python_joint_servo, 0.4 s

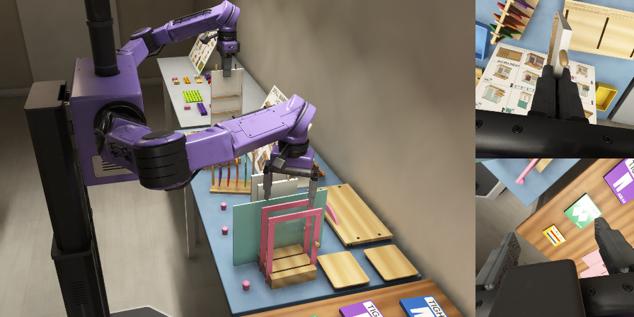R joints 154 72 30 113 -41 -105 3, 440 -370 348, 0 0 -100, 87 -50 0, 94. L joints 95 71 106 104 -25 -144 95, 461 362 411, -2 -1 -100, -7 100 0, 8. Torso joints 830. Base. Camera 85 -1226 962, 22 84 -49, 97 -25 1
right.servo_j([2.695, 1.252, 0.521, 1.968, -0.709, -1.829, 0.061])
right.gripper.move(0.094)
left.servo_j([1.652, 1.248, 1.858, 1.808, -0.442, -2.511, 1.659])
left.gripper.move(0.008)
torso.move(0.830)
base.move(0.000, 0.000, 0.000)

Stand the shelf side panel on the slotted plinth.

right.servo_j([2.699, 1.250, 0.522, 1.966, -0.703, -1.835, 0.063])
left.servo_j([1.534, 1.438, 1.898, 1.611, -0.620, -2.434, 1.189])
left.gripper.move(0.000)
torso.move(0.827)
